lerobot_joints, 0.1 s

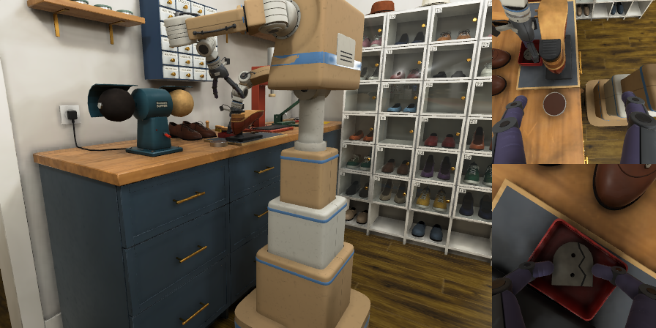R joints 66 3 -64 28 -61 -27 157, 546 -150 929, 22 13 -97, 50 -86 0, 46, tips 0 -33 132, 0 30 131. L joints 80 33 -71 108 -71 5 165, 372 66 1134, 0 -57 -82, -100 0 0, 126, tips 0 75 146, 0 -74 147. Torso joints 663. Base. Camera -510 1153 1135, 57 -79 -22, -81 -59 0
{"right_j1.pos": 65.8, "right_j2.pos": 3.3, "right_j3.pos": -64.2, "right_j4.pos": 28.1, "right_j5.pos": -60.7, "right_j6.pos": -26.8, "right_j7.pos": 157.3, "right_grip.pos": 37, "right_thumb_x.pos": 0.0, "right_thumb_y.pos": -33.2, "right_thumb_z.pos": 132.0, "right_index_x.pos": 0.0, "right_index_y.pos": 29.7, "right_index_z.pos": 130.8, "left_j1.pos": 79.6, "left_j2.pos": 32.7, "left_j3.pos": -71.4, "left_j4.pos": 107.8, "left_j5.pos": -71.2, "left_j6.pos": 5.0, "left_j7.pos": 164.6, "left_grip.pos": 100, "left_thumb_x.pos": 0.0, "left_thumb_y.pos": 74.6, "left_thumb_z.pos": 146.2, "left_index_x.pos": 0.0, "left_index_y.pos": -74.2, "left_index_z.pos": 147.0, "t1.pos": 663.5, "forward.pos": 0.0, "left.pos": 0.0, "turn_left.pos": 0.0}

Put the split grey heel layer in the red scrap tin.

{"right_j1.pos": 65.7, "right_j2.pos": 3.7, "right_j3.pos": -64.1, "right_j4.pos": 29.5, "right_j5.pos": -61.2, "right_j6.pos": -27.4, "right_j7.pos": 158.2, "right_grip.pos": 42, "right_thumb_x.pos": 0.0, "right_thumb_y.pos": -36.1, "right_thumb_z.pos": 135.6, "right_index_x.pos": 0.0, "right_index_y.pos": 33.6, "right_index_z.pos": 132.6, "left_j1.pos": 79.6, "left_j2.pos": 32.7, "left_j3.pos": -71.4, "left_j4.pos": 107.9, "left_j5.pos": -71.2, "left_j6.pos": 5.0, "left_j7.pos": 164.7, "left_grip.pos": 100, "left_thumb_x.pos": 0.0, "left_thumb_y.pos": 75.0, "left_thumb_z.pos": 145.8, "left_index_x.pos": 0.0, "left_index_y.pos": -74.7, "left_index_z.pos": 147.1, "t1.pos": 663.5, "forward.pos": 0.1, "left.pos": 0.0, "turn_left.pos": 0.0}
